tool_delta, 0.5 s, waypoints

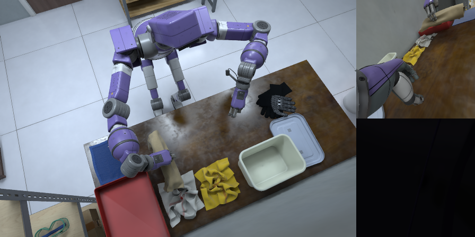R -66 1052 198, 8 100 3, 93 -8 36, 36, tips 14 18 124, 24 69 126, 6 70 126, -11 43 56. L 275 1097 464, -1 100 -8, 19 8 98, 45, tips 15 -17 124, 24 -77 126, 7 -76 126, -10 -40 66. Base. Camera 1200, 0 94 35, 100 0 0

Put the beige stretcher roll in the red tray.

R501500500500499500486t502525494i498487497m500489496r500500500 L501500500t500500500i500500500m500500500r500500501 B510486500
